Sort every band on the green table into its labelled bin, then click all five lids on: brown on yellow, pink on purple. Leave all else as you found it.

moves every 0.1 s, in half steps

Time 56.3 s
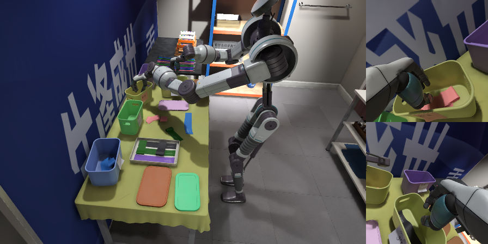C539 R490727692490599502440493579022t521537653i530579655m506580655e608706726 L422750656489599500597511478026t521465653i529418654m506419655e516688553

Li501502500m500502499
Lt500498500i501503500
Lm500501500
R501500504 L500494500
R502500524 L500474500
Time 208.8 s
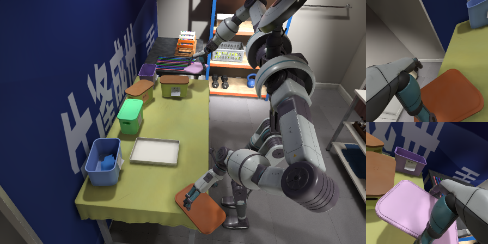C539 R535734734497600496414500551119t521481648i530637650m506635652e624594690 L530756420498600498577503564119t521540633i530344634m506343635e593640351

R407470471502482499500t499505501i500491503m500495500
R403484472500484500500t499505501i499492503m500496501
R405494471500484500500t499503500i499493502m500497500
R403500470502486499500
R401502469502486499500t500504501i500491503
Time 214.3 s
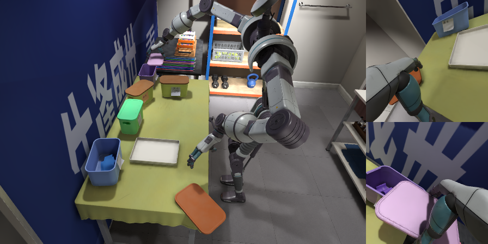C539 R446733766500600500400500505119t521480648i530636651m506634652e552610729 L536756483498600498577502564119t521540633i530344634m506343635e599640414

Rm500494501
R499500496t500507501i499490503
R491502482t500506501m500495501
R480504464501500498500t500505501i500491503
R466506443t499506501i500489503
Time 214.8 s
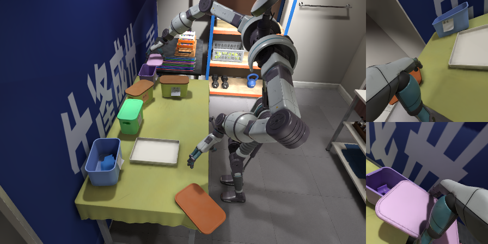C539 R444734763501600500400501505119t522481648i530636650m506635652e550609727 L536756483498600498577503564119t521540633i530344634m506343635e599640414

R458506426501500498500t499507502i500488504m500494501
R455508417503500495500
R455510417503498495500
R456514421t499508502
R461520430501500498500t498507501i499489503m500495501e462510458
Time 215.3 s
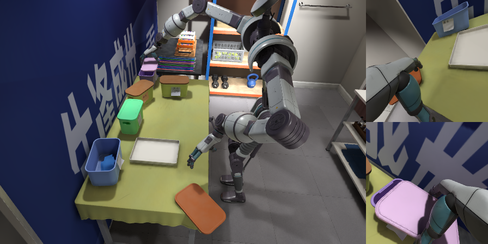C539 R433736743504600502400504504119t522480649i530636650m506634652e538607714 L536756483498600498577502564119t521540633i530344634m506343635e599640414

R469520446501500498500t498506501i499490503e477518477
R480518464501500498500t498504501i499491503m500496501e490520492
R489516482t499505501i500490503m500495501e496518501
R498520492t499507502i500489504m500494501e496518501
R500518500500500500500m500495501e499516502
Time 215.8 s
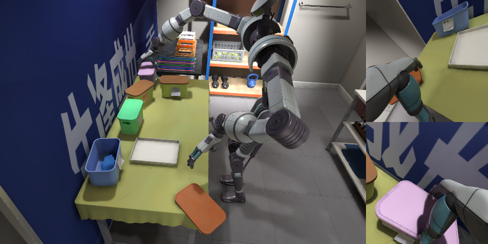C539 R429742734506600503400506504119t522480648i530635650m506634652e534612711 L536756483498600498577502564119t521540633i530344634m506343635e599640414

R499508502e501510504
R505508505t499506501i499490503e503508505
R510506508t499505501i499491503m500496501e506504509
R513500511t499503500i500492502m500497500e507498511
R513504511i500493502e507498511
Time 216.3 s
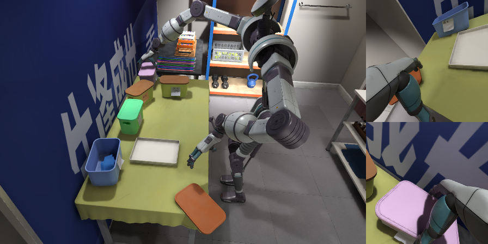C539 R430743735506600503400505504119t522480648i530636650m506635652e535613712 L536756483498600498577502564119t521540633i530344634m506343635e599640414

R510506508501500504500i500492503e512500515
R505506505502500508500t499507502i499490503m500495501e518504522
R502506501501500510500t499509502i499489503
R504512501498500509500i499489503
R502510499495500505500t499509502i500489504
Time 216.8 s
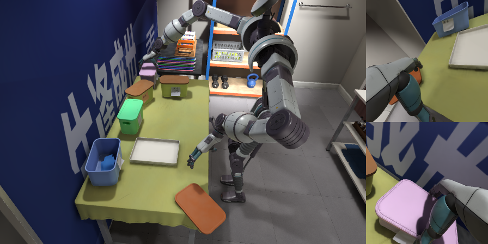C539 R431745737499600503400499504119t522481648i529636650m506635652e540614718 L536756483498600498577502564119t521540633i530344634m506343635e599640414

R498506501494500502500t499508502i500488504m500494501
R498506501
hold
hold
R500504500
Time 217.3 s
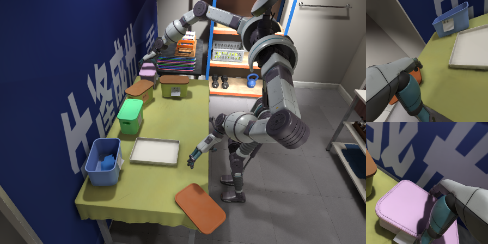C539 R431745737498600501400498505119t522481649i530636650m506635652e541616719 L536756483498600498577502564119t521540633i530344634m506343635e599640414

R498502501 L500504500
Re496496501 L502512501499500498500e498510501
R498502499e493494506 L502520501e496516499
Re494492508 L504524499e492518500
Re496492507 L498522499e492516500
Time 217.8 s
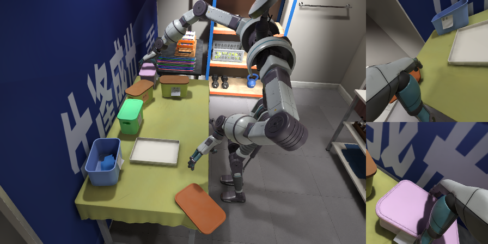C539 R431745736498600501400498505119t521481649i530636650m505635652e540615721 L537760483500600498577501564119t521540633i530344634m506343635e598643414

R498500501e495492505 L496524501e490518501
Re495494505 L497528503e489522499
R500502500e495496505 L498526501e489522499
Re495498503 L498524501e489520499
R500504500t499507501e496498501 L496520501e490516501
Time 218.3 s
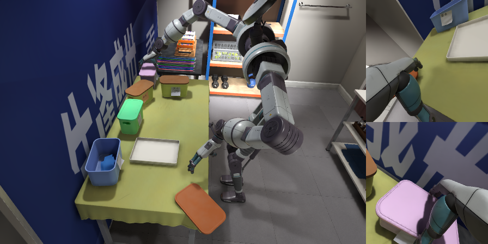C539 R431745736498600501400498505119t521481649i530636650m505635652e540614722 L537767483500600498577502564119t521540633i530344634m506343635e596648414

Re496500499 L494514502501500502500e492514500
R498506501e496502499 L496510501e496508499
L498506501
hold
L496500501
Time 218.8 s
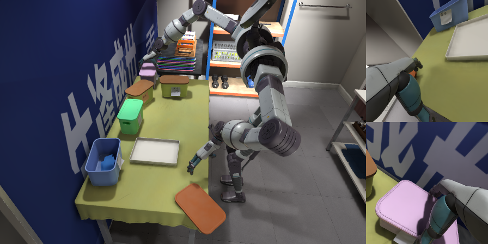C539 R431745736498600501400498505119t522481648i530636650m505635652e540614723 L536769483499600498577502564119t521540633i530344634m506343635e595650414

R500506500
hold
L500500500
R500508500t499514503i500482505m500490502
R500512500t499527505i500474506m500486502
R500518500t499528505i500473506m500485502
R500526500t499529505
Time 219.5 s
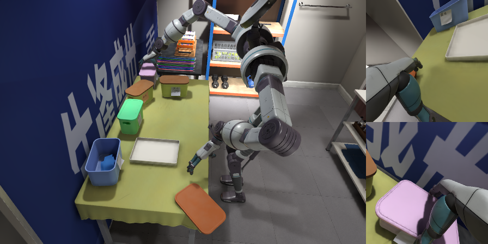C539 R431745736498600501400498505119t521481648i530635650m506634652e539614723 L536769483499600498577502564119t521540633i530344634m506343635e595650414

R500532500
R501540502t501533505i499476506m500488501
R501542502
R501544502
R501538502
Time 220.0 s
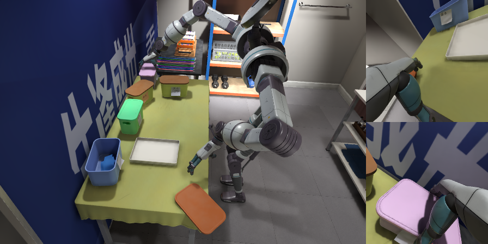C539 R431747736497600501400497505119t521483649i529637649m505634652e539616723 L537769483498600499577502564119t521540633i530344634m506343635e594650414

hold
R499532502
R496518501
R496504501
R496492501
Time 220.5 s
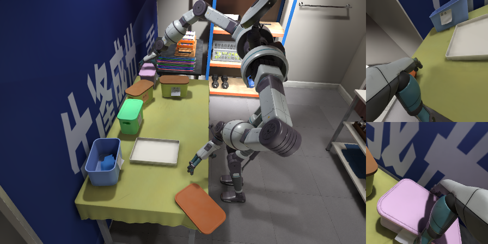C539 R432747736498600500400498504119t522484650i529639649m505636651e540615723 L536769483499600498577502564119t521540633i530344634m506343635e594650414

R496482501
R498472499
R499472498
R502482499
hold
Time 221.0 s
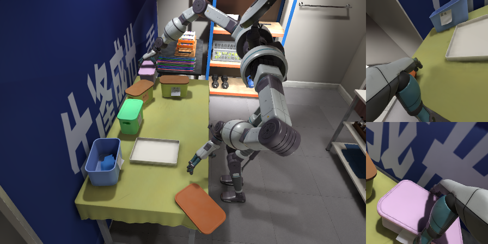C539 R431742736498600501400498504119t523485650i530640649m505636651e540611722 L536769483499600498577502564119t521540633i530344634m506343635e595650414

hold
hold
hold
Rt498529503m501486502
R501504498
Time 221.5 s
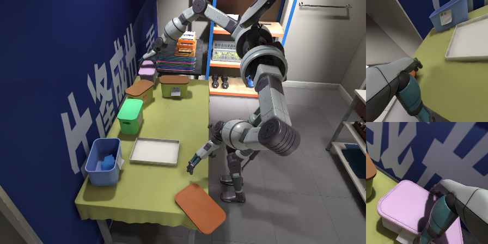C539 R431742737499600501400499504119t523485650i530640649m505636651e540611722 L536769483499600498577502564119t521540633i530344634m506343635e594650414

R500516500
R500526500
R500524500
R500514500t499519503i499481506m501491502
Rt500504501i500496502m500498500
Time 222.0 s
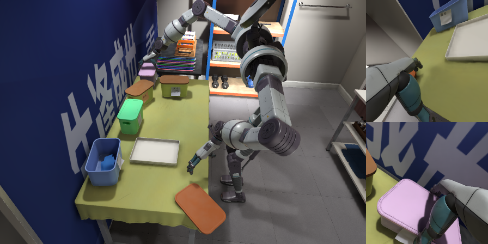C539 R431746737499600501400499505119t522485650i530640648m506636651e539614722 L536769483499600498577502564119t521540633i530344634m506343635e594650414

R502500499t500499500i501500500m500500499
R499496498t500499499m500500499
R500490500t500500499i500499500m500500499
R500480500t500501499i500500499m500501499
R500466500t500497498i500503497m500503497
